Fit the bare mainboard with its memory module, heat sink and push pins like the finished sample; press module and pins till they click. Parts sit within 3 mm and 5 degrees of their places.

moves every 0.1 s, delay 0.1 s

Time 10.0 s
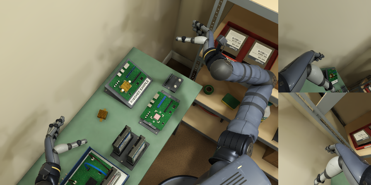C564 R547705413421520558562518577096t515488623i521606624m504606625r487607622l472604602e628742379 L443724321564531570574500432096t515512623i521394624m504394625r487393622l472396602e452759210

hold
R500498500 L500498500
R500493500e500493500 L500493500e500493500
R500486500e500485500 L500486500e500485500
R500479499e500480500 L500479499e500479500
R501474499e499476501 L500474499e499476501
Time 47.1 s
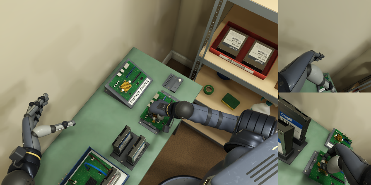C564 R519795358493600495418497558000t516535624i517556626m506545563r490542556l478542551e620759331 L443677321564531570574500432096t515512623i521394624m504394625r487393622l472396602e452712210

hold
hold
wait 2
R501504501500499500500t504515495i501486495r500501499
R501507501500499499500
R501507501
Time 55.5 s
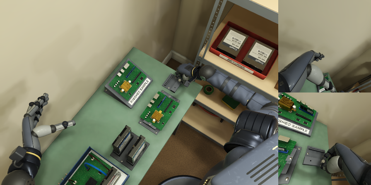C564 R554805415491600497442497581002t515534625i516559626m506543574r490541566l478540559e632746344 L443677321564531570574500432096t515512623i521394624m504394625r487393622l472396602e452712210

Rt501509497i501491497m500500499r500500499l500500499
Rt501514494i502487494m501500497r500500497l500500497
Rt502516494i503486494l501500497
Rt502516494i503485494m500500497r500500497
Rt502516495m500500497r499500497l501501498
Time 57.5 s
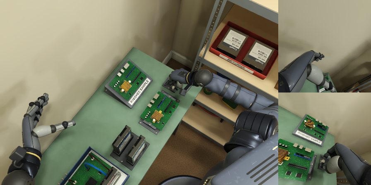C564 R541789394492600496430498571000t515536624i517557625m506544563r490542556l478541551e634745343 L443678321564531570574500432096t515512623i521394624m504394625r487393622l472396602e452712210

R473500456499490500500
R476501460499491500500
R482507470500493500500
R490516483500496500500t504516495m500501500r499501500
R496518493
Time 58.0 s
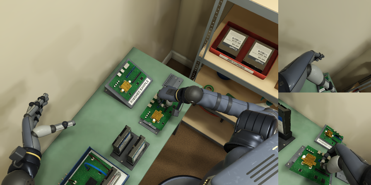C564 R528790372493600494419498558000t515536624i517557625m506544563r490542556l478541551e629750340 L443678321564531570574500432096t515512623i521394624m504394625r487393622l472396602e452712210

R499512498
R500506500
hold
hold
hold
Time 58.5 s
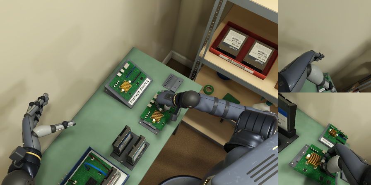C564 R527796370493600494418498557000t516536625i517557625m506545563r489543556l478541551e628752338 L443677321564531570574500432096t515512623i521394624m504394625r487393622l472396602e452712210

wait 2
R501502501
R501505501500499500500
R500506500
R500505500
R500505500
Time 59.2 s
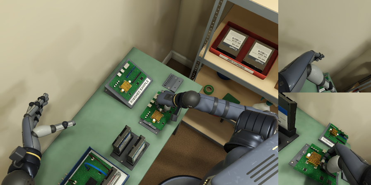C564 R527798371493600494417498556000t516536625i517557625m506545563r489543556l478541551e628752338 L443677321564531570574500432096t515512623i521394624m504394625r487393622l472396602e452712210

R500505500
hold
hold
hold
R500503500t505519493i502482493
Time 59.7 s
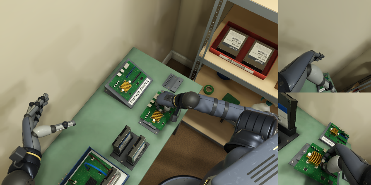C564 R527799371493600494417497556000t516536625i517557625m506545563r489543556l478541551e628752337 L443677321564531570574500432096t515512623i521394624m504394625r487393622l472396602e452712210

R500505500t506530486i505472486m500499501l500500501
R500506500t506536482i506466482
R500507500m500499500
R501508500i508466481m500501499l501500500
R501509499t502533482
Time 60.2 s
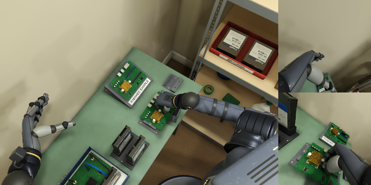C564 R527801371493600494417497556000t520538624i516558626m507544563r489543556l478541552e628752337 L443677321564531570574500432096t515512623i521394624m504394625r487393622l472396602e452712210

R501511499
R500512499t500533483l500500499
hold
hold
R501511499
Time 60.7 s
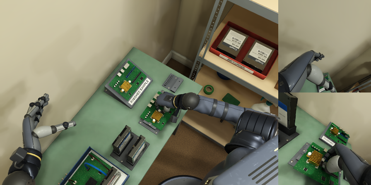C564 R527801371492600495417496556000t520539624i516558626m507545563r489543556l478541551e628753337 L444677320564531570574500432096t515512623i521394624m504394625r487393622l472396602e452712210

hold
hold
hold
R501512499
R501513499
hold
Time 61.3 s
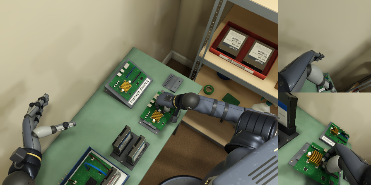C564 R527801371492600495417496556000t520539624i516558626m507545563r489543556l478541551e628753337 L444677320564531570574500432096t515512623i521394624m504394625r487393622l472396602e452712210

hold
hold
hold
R500506498
R500503499
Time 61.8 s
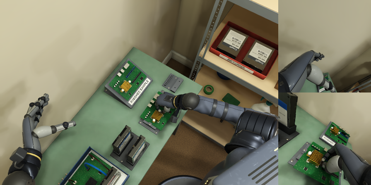C564 R527802371492600495417496556000t520539624i516558626m507545563r489543556l478541551e628753337 L444677320564531570574500432096t515512623i521394624m504394625r487393622l472396602e452712210

R500499499
R500496499
hold
hold
R499497498t501534482
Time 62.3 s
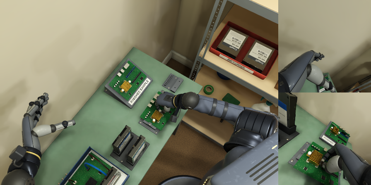C564 R528801371493600494417498556000t520538624i516558626m507545563r489543556l478541551e628753337 L443678321564531570574499432096t515512623i521394624m504394625r487393622l472396602e452712210

hold
Rt500527488i505472487
Rt500509497i502490497
Rt500499500i500501500
Rt501498500i499502500
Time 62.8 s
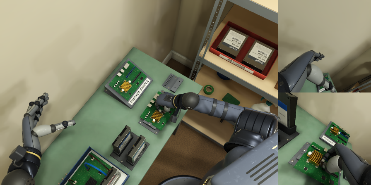C564 R527801371493600494417498556000t519537624i516559626m507545563r489543556l478541551e628753337 L443677321564531570574500432096t515512623i521394624m504394625r487393622l472396602e452712210

Rt501497499i499503499
R500499500t501497499i499504499
Rt499494500i499505500m500498504r500498503l501499504
Rt498494500i500503500m500497505r500499503l500499503
Rt497494501m500499505r501498507l501498506
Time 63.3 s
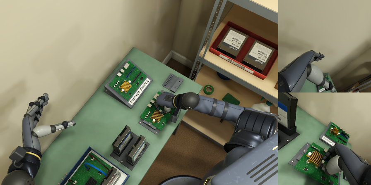C564 R527801371493600494417497556008t518532624i515564626m507544564r489542558l478541552e628752337 L443677321564531570574500432096t515512623i521394624m504394625r487393622l472396602e452712210

Rt497498501i500499500m500500503r500500504l500499503
Rt498501500m500500502r500500504
Rm500502504r500500502l501500502
Rm499501504r500500502l501500502
R500499500t500499500i500501500r500500502
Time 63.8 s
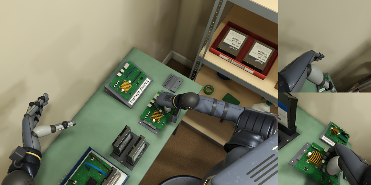C564 R527801371493600494417498556010t515530624i515564626m507544570r490541564l478539557e628752337 L443677321564531570574500432096t515512623i521394624m504394625r487393622l472396602e452712210

R500493500m500500502l500500502
R500485500m500500502r500499501
R501474500
R501464500
R502458500m500499501
